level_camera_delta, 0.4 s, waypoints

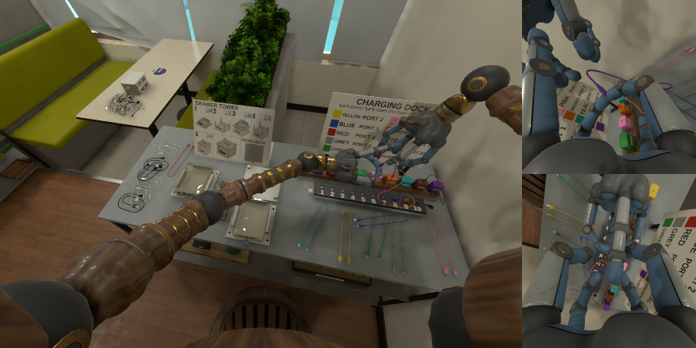R 467 553 478, -26 97 3, 60 14 79, 55, tips 0 -37 179, 37 0 179, 0 37 179, -37 0 179. L 457 628 481, 99 0 -10, -10 0 -99, 0, tips 0 8 161, 128 0 172, 0 -8 162, -115 0 177. Base. Head 0 54. Camera 884, 0 81 58, 100 0 0

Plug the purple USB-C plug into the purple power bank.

R490532502501500502485t500509500i490500500m500492500r508500500 L500500500t500491493i501500499m500517486r500500500 B500500500 E500500
